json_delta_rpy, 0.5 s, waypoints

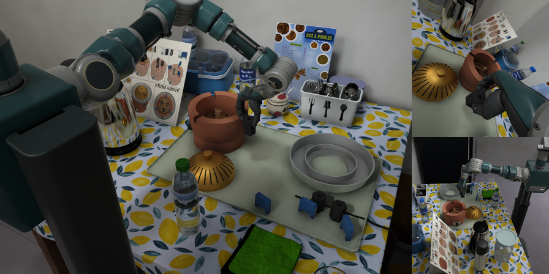R -45 -613 194, 0 -1 -100, 97 -26 0, 31, tips 15 23 124, 23 69 125, 6 69 125, -10 41 57, -21 40 52. Base. Camera -560 183 845, 53 -60 -60, -77 -63 -4

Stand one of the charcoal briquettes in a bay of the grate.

{"arm": {"position": {"x": 118.8, "y": -25.3, "z": 18.9}, "rotation": {"roll": 0.1, "pitch": -0.1, "yaw": 28.2}, "grip": 0.17, "thumb": {"thumb_x": 1.2, "thumb_y": 17.4, "thumb_z": -4.0}, "index": {"index_x": -1.0, "index_y": -8.8, "index_z": -2.1}, "middle": {"middle_x": -0.4, "middle_y": -8.8, "middle_z": -3.0}, "ring": {"ring_x": -0.1, "ring_y": 1.1, "ring_z": -0.6}, "little": {"little_x": 0.0, "little_y": 1.0, "little_z": -1.0}}, "base": {"forward": -0.1, "left": 0.0, "turn_left": 0.0}}
